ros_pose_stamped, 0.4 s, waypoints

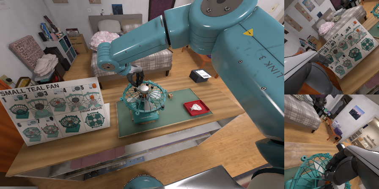R 545 -90 229, 0 -12 -99, 54 -83 10, 5, tips 16 37 123, 23 56 125, 6 56 125. L 300 427 317, 0 0 -100, -100 0 0, 96, tips 15 12 123, 21 -106 124, 4 -106 125. Base. Head -14 46. Camera 160 -20 549, 68 -17 -72, -25 -97 0
right_pose: {position: {x: 0.5454, y: -0.0895, z: 0.2291}, orientation: {x: 0.958, y: 0.282, z: -0.014, w: 0.056}}
right_gripper: {position: 0.0047}
right_thumb: {thumb_x: 0.0157, thumb_y: 0.0366, thumb_z: 0.1235}
right_index: {index_x: 0.0234, index_y: 0.0561, index_z: 0.1251}
right_middle: {middle_x: 0.0060, middle_y: 0.0564, middle_z: 0.1247}
left_pose: {position: {x: 0.3002, y: 0.4265, z: 0.3170}, orientation: {x: 0.707, y: -0.707, z: 0.000, w: 0.000}}
left_gripper: {position: 0.0960}
left_thumb: {thumb_x: 0.0151, thumb_y: 0.0120, thumb_z: 0.1231}
left_index: {index_x: 0.0212, index_y: -0.1056, index_z: 0.1242}
left_middle: {middle_x: 0.0041, middle_y: -0.1062, middle_z: 0.1253}
base: {forward: 0.0000, left: 0.0000, turn_left: 0.000}
head: {pan: -0.250, tilt: 0.799}

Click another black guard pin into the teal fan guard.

right_pose: {position: {x: 0.5588, y: -0.0833, z: 0.2445}, orientation: {x: 0.953, y: 0.298, z: -0.008, w: 0.053}}
right_gripper: {position: 0.0000}
right_thumb: {thumb_x: 0.0165, thumb_y: 0.0491, thumb_z: 0.1189}
right_index: {index_x: 0.0225, index_y: 0.0482, index_z: 0.1222}
right_middle: {middle_x: 0.0055, middle_y: 0.0494, middle_z: 0.1217}
left_pose: {position: {x: 0.3000, y: 0.4267, z: 0.3170}, orientation: {x: 0.707, y: -0.707, z: 0.000, w: 0.000}}
